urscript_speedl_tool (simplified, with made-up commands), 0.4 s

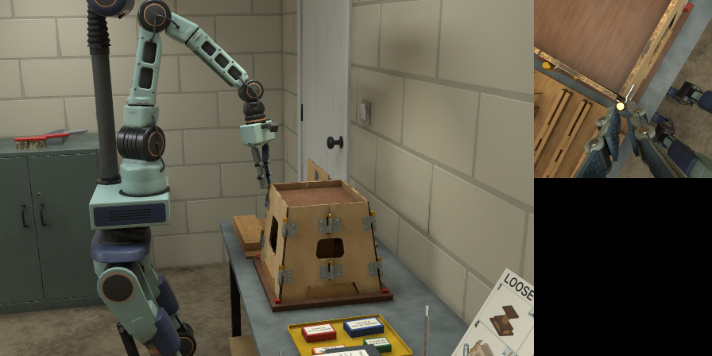R -13 463 1765, 14 98 -11, -58 0 -81, 11. Base. Camera 742, 0 25 97, 100 2 0

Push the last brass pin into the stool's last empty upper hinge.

speedl(in_tool([-0.017, 0.000, 0.045, 0.00, 0.00, 0.00]), a=5)
rq_move(255)
set_base([0.000, 0.000, 0.000])
